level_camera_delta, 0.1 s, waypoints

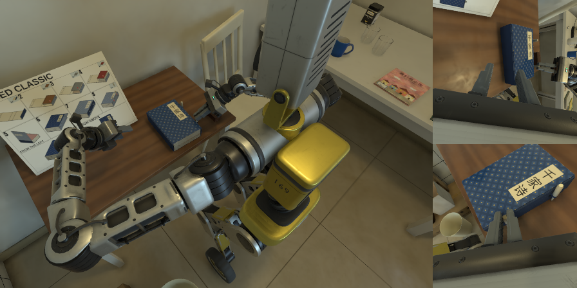R -34 744 658, -73 64 -24, -31 0 95, 8. L -282 675 508, 36 65 67, 75 -63 21, 40. Base. Camera 821, 5 82 57, 100 -6 0

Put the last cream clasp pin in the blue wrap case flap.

R500505500500502500492 L500500500
